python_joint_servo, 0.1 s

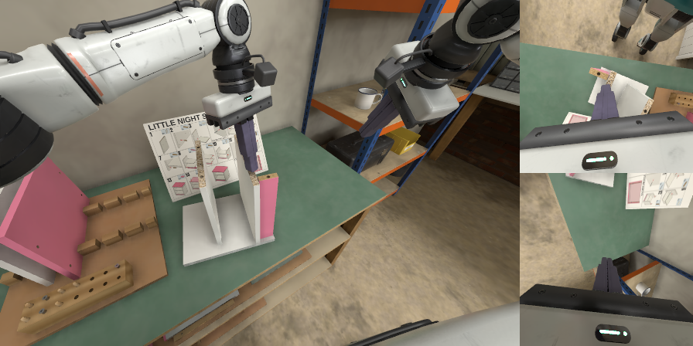R joints 96 72 -67 121 80 -102 -41, 457 -361 362, 47 -14 -87, 88 -3 47, 0. L joints 102 -7 -86 53 108 -99 -85, 472 -87 305, -13 -9 -99, -53 85 -1, 0. Torso joints 397. Base. Head -15 43. Camera 147 -21 591, 70 -19 -68, -26 -97 0
right.servo_j([1.684, 1.259, -1.169, 2.113, 1.397, -1.772, -0.724])
right.gripper.move(0.000)
left.servo_j([1.785, -0.118, -1.498, 0.925, 1.880, -1.720, -1.492])
left.gripper.move(0.000)
torso.move(0.397)
base.move(0.000, 0.000, 0.000)
head.move(-0.260, 0.757)

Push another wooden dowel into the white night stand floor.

right.servo_j([1.691, 1.254, -1.165, 2.115, 1.402, -1.782, -0.720])
right.gripper.move(0.005)
left.servo_j([1.819, -0.056, -1.498, 0.993, 1.926, -1.735, -1.422])
left.gripper.move(0.022)
